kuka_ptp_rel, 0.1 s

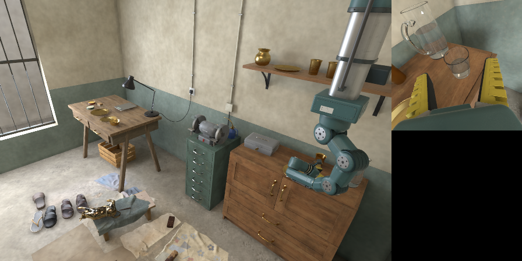R joints -61 -66 64 73 -62 -98 -65, 252 -23 925, 63 -67 -40, -73 -68 0, 92. Torso joints 359. Base. Camera -1123 -174 1781, 65 60 -46, 69 -72 4

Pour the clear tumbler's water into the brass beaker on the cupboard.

; hold
